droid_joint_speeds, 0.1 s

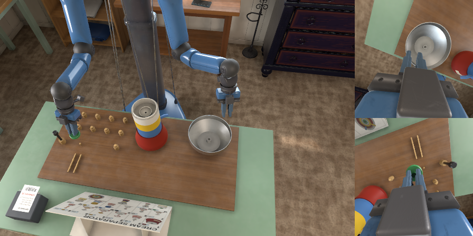R joints -9 13 95 -4 -92 14, 575 -159 198, 30 -3 -95, -10 -99 0, 12. L joints 50 6 111 12 -100 -32, 396 523 233, 33 8 -94, 24 -97 0, 17. Torso joints 784. Base. Camera 1067 453 1197, -53 -13 -84, -17 98 -4

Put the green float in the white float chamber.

[-0.43, 0.07, 0.33, -0.06, -0.45, 0.20, 1.00, -0.01, 0.00, 0.00, 0.00, 0.00, 0.00, 0.82, 0.000, 0.000, 0.000, 0.00]
